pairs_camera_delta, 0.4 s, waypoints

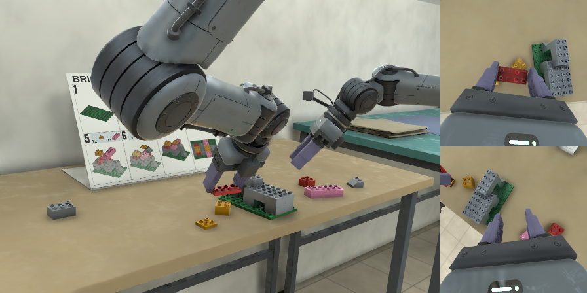R 188 32 1110, -65 72 23, 10 -22 97, 48. L 8 75 950, -35 64 68, 86 -7 50, 63. Base. Camera 367, 6 -97 -23

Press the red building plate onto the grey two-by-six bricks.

R: position x=+50 y=+14 z=+23 rotation rx=+1.3 ry=-16.6 rz=-4.1 | L: position x=+76 y=-11 z=+43 rotation rx=+0.6 ry=-9.9 rz=-1.9 grip=-10
